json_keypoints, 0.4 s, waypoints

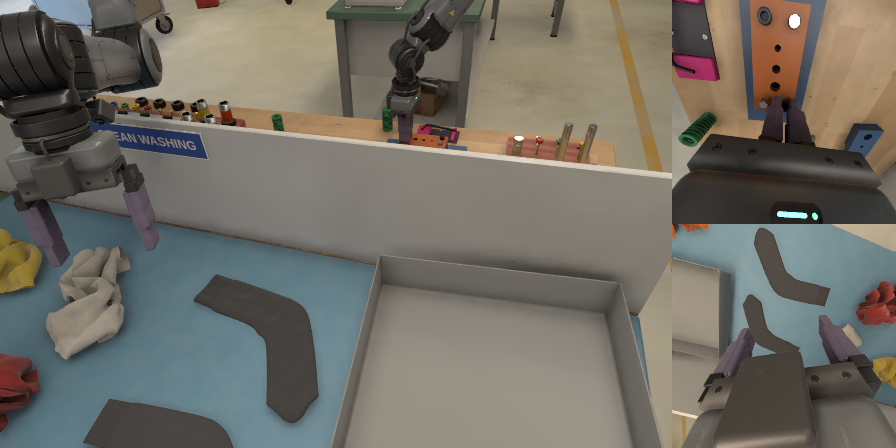R 598 -221 386, 24 0 -97, 0 -100 0, 94. L -1 306 87, 0 0 -100, 84 -55 0, 10. Base. Camera 1017 15 727, -75 6 -66, 16 98 -9
{"right": {"points": [568.9, -221.2, 502.4, 598.1, -164.2, 386.0, 598.2, -278.2, 386.1]}, "left": {"points": [-0.5, 305.7, 206.8, 12.2, 297.6, 86.8, -13.2, 314.2, 86.8]}, "base": [0.0, 0.0, 0.000]}

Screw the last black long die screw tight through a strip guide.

{"right": {"points": [568.8, -221.2, 502.2, 597.9, -164.2, 385.8, 598.0, -278.2, 385.8]}, "left": {"points": [-0.8, 305.8, 206.9, 0.0, 295.8, 86.9, -1.4, 316.0, 86.9]}, "base": [0.0, 0.1, 0.000]}
